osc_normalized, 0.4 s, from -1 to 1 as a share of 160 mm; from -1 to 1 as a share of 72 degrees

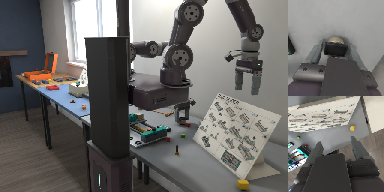R 302 -352 359, 0 0 -100, -35 -94 0, 81. L 505 178 36, 0 0 -100, 99 -14 0, 72. Base. Camera -589 -815 567, 60 76 -24, 79 -62 -1

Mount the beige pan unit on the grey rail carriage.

[0.000, 0.000, 0.000, 0.000, 0.000, 0.000, -0.73, -0.005, -0.002, -0.014, -0.002, -0.001, 0.000, 0.31, 0.000, 0.000, 0.000]
